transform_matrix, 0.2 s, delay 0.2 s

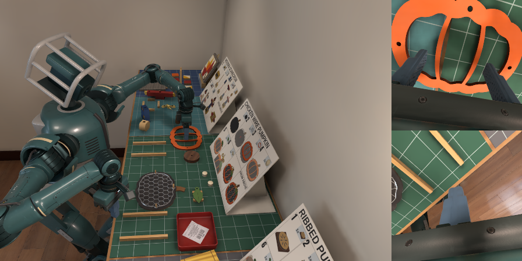R 332 -319 108, 0 -1 -100, -23 -97 1, 0. L 426 296 36, 0 1 -100, 29 -96 -1, 88. Base. Camera 683 -907 863, -14 82 -55, 98 19 4
right matrix: 0.974 -0.226 -0.005 0.332 -0.226 -0.974 -0.007 -0.319 -0.003 0.008 -1.000 0.108; gripper: 0.000
left matrix: 0.956 0.293 0.005 0.426 0.293 -0.956 0.012 0.296 0.008 -0.010 -1.000 0.036; gripper: 0.088
base: 0.000 0.000 0.000

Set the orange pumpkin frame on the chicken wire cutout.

left matrix: 0.956 0.294 0.007 0.429 0.294 -0.956 0.011 0.296 0.010 -0.008 -1.000 0.015
